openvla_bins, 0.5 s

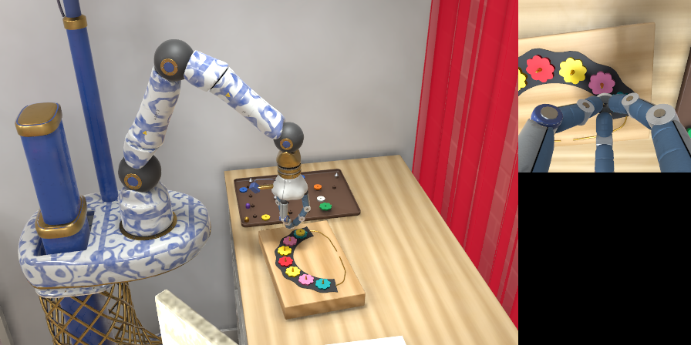R 83 128 1559, 5 85 52, 42 -49 76, 9, tips 0 -11 146, 12 7 147, -11 6 147. Base. Camera 1871, -4 -86 -52

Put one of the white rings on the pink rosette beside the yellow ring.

127 138 131 128 128 128 0 128 128 128 128 128 128 128 128 128 128 128 128
